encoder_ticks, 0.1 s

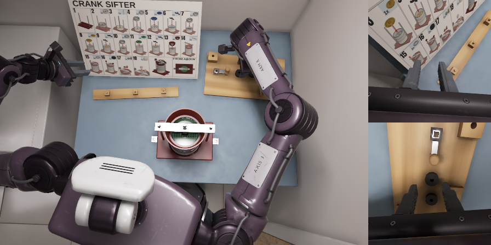R joints 110 10 -134 63 -61 35 -150, 614 -132 72, -1 0 -100, 91 42 -1, 42. L joints 125 118 -115 126 -69 7 -113, 402 377 125, 52 -36 -78, -57 -82 0, 29. Torso joints 719. Base. Camera 115 -102 1109, 22 9 -97, 35 -94 0
3295,2157,525,2768,1354,2451,342,42,3473,3391,739,3480,1266,2124,766,29,719,0,0,2048

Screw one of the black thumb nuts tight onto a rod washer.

3285,2145,510,2753,1371,2451,314,42,3473,3392,739,3481,1265,2124,766,29,719,0,0,2048
